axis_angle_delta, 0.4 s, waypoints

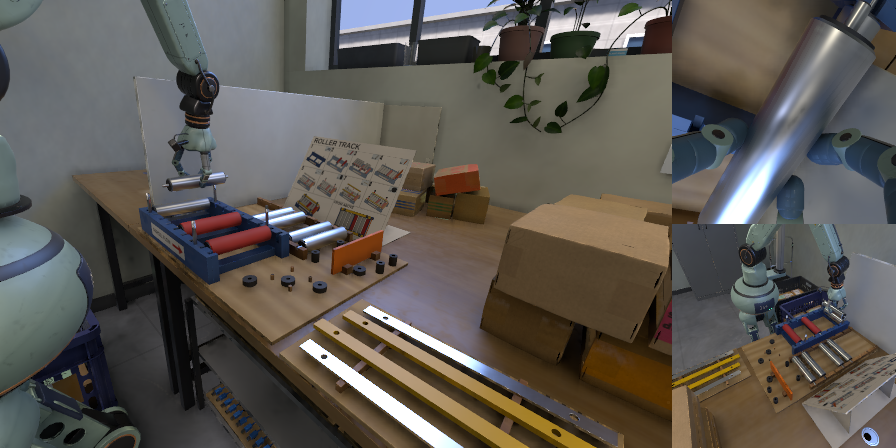R 403 291 905, 0 23 -97, 1 97 23, 36, tips 0 -34 147, 17 15 143, -17 15 143. Base. Camera 15 -581 1108, 71 62 -34, 67 -74 6

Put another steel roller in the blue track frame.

position: -3.2 0.8 -3.9; rotation: 0.96 0.30 -0.01 2.5; gripper: 2.1; thumb: 0.0 1.6 -0.6; index: -0.6 -0.9 -0.4; middle: 0.6 -0.8 -0.4
base: 0.0 0.0 0.0
